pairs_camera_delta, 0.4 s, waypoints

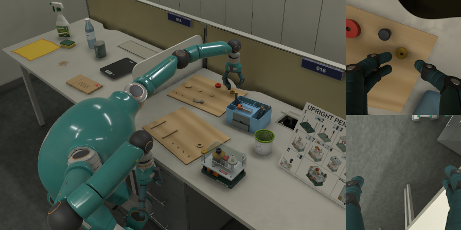R -77 269 1284, 7 80 59, 28 -59 76, 126, tips 0 -75 146, 12 74 147, -12 74 147. L 328 -164 2090, 7 80 59, 90 21 -39, 36, tips 0 27 146, 12 -26 147, -12 -26 147. Base. Camera 1196, -7 -80 -59

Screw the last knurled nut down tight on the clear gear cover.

R: position x=+0 y=+0 z=+0 | L: position x=+3 y=+34 z=+28 rotation rx=+0.7 ry=+0.3 rz=-0.1 grip=+1 thumb thumb_x=+0 thumb_y=+0 thumb_z=+0 index index_x=+0 index_y=-1 index_z=+0 middle middle_x=+0 middle_y=+0 middle_z=+0 | base forward=+0 left=+0 turn_left=+0.0
